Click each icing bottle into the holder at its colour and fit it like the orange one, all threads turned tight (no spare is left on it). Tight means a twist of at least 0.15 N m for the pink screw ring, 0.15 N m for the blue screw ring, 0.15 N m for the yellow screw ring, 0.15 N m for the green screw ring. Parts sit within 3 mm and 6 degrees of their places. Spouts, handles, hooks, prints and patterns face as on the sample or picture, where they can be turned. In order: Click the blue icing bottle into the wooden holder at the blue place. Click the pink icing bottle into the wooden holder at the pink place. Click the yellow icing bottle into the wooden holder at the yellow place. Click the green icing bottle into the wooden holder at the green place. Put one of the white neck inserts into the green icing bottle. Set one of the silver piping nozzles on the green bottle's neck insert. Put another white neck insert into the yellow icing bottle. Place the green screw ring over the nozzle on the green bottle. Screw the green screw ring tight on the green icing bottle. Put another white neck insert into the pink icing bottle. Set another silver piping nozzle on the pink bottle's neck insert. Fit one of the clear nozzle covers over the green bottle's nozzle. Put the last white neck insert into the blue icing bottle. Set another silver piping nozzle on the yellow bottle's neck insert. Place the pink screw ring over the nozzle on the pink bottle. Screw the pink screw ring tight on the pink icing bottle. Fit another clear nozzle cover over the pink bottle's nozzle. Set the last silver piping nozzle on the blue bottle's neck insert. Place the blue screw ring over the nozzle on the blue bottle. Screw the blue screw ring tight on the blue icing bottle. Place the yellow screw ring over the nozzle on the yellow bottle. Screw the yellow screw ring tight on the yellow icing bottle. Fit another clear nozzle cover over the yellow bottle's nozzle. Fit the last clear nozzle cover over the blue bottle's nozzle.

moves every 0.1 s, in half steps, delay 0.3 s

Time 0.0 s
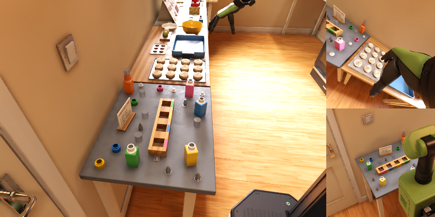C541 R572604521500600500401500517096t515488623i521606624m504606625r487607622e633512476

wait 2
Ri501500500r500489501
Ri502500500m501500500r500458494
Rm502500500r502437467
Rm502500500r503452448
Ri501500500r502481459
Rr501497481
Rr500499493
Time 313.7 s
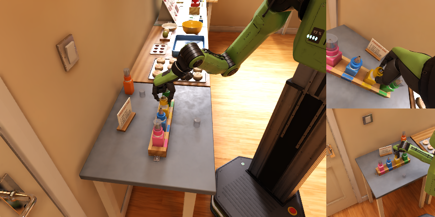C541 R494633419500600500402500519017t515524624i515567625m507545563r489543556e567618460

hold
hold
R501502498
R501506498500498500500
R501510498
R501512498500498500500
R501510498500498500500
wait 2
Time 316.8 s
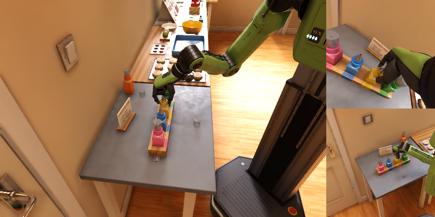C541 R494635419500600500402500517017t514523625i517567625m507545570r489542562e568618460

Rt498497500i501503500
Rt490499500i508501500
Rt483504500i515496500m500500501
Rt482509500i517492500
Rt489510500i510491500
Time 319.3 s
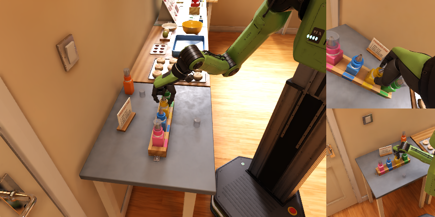C541 R494635418500600500402500517023t515520624i516571625m507545571r489542562e568618460

Rt507514500i495486497
Rt513517499i490483495
Rt516512500i492487496
Rt516511499i492488495
Rt516512498i492488494
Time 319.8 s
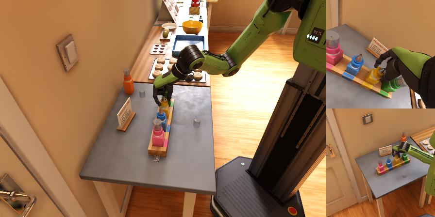C541 R495635418500600500402500517006t497531625i532559625m507545571r489542562e568618460

Rt515513497i491487494
Rt515515496i491486494
Rt515516495i491486494
Rt514518494
Rt513520494i495483494
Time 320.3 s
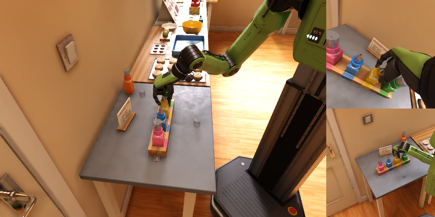C541 R494635418500600500402500517013t504526625i527563625m507545571r489542562e568618460

hold
Rt503500499i497501500
Rt500497499i499504500
Rt500496499i500505500
Rt496497500i502503500
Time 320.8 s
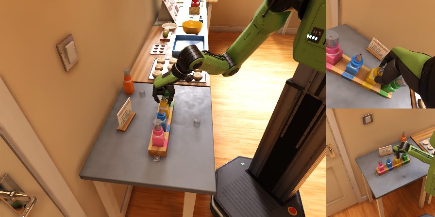C541 R494635419500600500402500517017t516523625i515567625m507545571r489542562e568618460

Rt489500500i510500500
Rt482505500i516495500
Rt483510500i516491500
Rt491510500i508491499
Rt503513500i499488498
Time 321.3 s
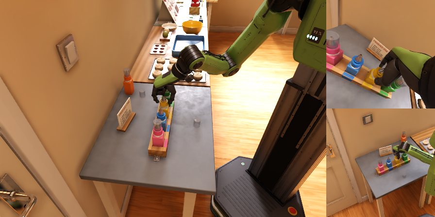C541 R494635418500600500402500517023t508520624i522571626m507545571r489542562e568618460

Rt512516499i492484496
Rt514517498i491484495
Rt515511499i491488495
Rt516511499
Rt516512498i491488494
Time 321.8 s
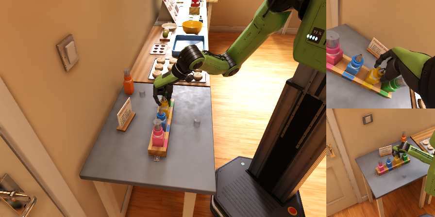C541 R495635418500600500402500517006t498531625i532559625m507545571r489542562e568618460

Rt516514496i492487494
Rt516516495i492486494
Rt515517495i492485494
Rt513519494i493484494
Rt511520494
